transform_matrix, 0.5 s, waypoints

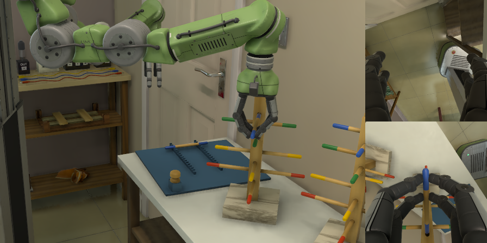R 602 -302 288, 0 0 -100, -97 24 0, 4, tips 18 -10 146, 18 10 146, -18 10 146, -18 -10 146. L 332 477 188, 0 0 -100, 13 -99 0, 126, tips 18 74 147, 18 -74 147, -18 -74 147, -18 74 147. Base. Camera 414 -1392 712, 2 94 -35, 100 -1 3
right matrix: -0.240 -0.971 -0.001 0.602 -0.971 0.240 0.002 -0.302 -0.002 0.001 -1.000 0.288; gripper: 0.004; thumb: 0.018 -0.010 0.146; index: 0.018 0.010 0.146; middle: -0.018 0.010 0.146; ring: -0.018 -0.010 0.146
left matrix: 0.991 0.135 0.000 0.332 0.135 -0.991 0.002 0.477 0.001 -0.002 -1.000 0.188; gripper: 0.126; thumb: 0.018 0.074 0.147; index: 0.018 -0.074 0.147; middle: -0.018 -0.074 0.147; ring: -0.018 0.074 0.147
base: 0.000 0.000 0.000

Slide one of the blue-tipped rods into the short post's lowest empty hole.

right matrix: -0.240 -0.971 -0.001 0.613 -0.971 0.240 0.001 -0.254 -0.001 0.001 -1.000 0.287; gripper: 0.000; thumb: 0.018 0.003 0.140; index: 0.018 -0.009 0.137; middle: -0.018 -0.009 0.137; ring: -0.018 0.007 0.137
left matrix: 0.991 0.135 0.001 0.332 0.135 -0.991 0.001 0.477 0.001 -0.001 -1.000 0.188
